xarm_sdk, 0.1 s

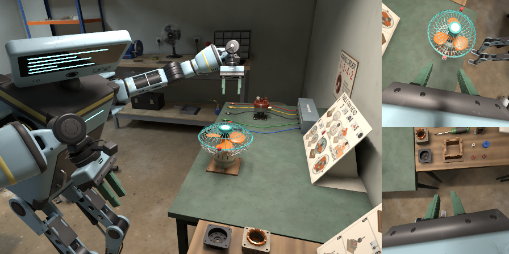R 440 -269 1040, 42 8 -90, 17 -98 -1, 27. L 603 471 1092, 7 -50 -87, -99 -13 0, 60. Base. Camera 783 -693 1467, -29 86 -43, 95 30 -4
right.set_servo_cartesian([439.6, -269.2, 1040.0, -179.5, -25.2, 9.7])
right.set_gripper_position(208)
left.set_servo_cartesian([603.2, 471.3, 1092.3, -180.0, -30.0, -82.6])
left.set_gripper_position(465)
base.move(0.0, 0.0, 0.0)

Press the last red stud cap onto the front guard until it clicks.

finish()
